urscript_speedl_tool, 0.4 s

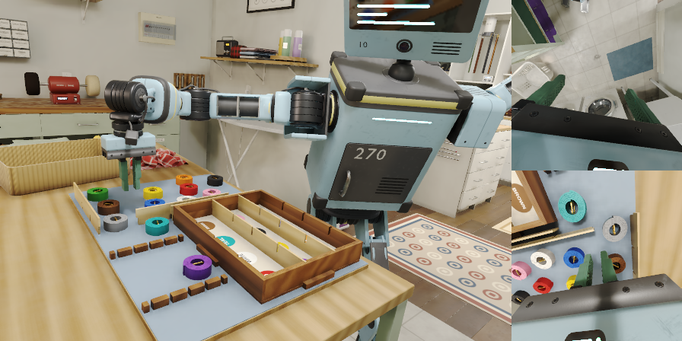R -278 296 786, 2 100 0, -80 2 -60, 16. L 779 56 720, 0 100 0, 100 0 8, 110. Base. Camera 1278, 2 29 96, 100 -8 0

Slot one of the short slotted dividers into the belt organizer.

speedl(in_tool([-0.168, 0.176, 0.023, 0.00, 0.00, 0.00]), a=5) # right
rq_move(217) # right
speedl(in_tool([0.000, 0.000, 0.000, 0.00, 0.00, 0.00]), a=5) # left
rq_move(0) # left
set_base([0.000, 0.000, 0.000])
